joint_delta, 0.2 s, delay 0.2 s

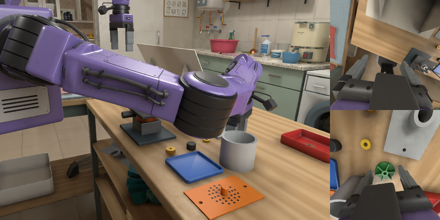R joints 63 57 118 85 -67 -114 -39, 554 -361 19, 0 0 -100, 98 19 0, 74. L joints 155 19 34 95 -4 -89 61, 490 145 259, 0 0 -100, 0 -100 0, 94. Torso joints 672. Base. Camera -65 -711 328, 65 70 -31, 74 -68 2

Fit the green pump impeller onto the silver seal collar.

R496500497502491510497500 B500500500
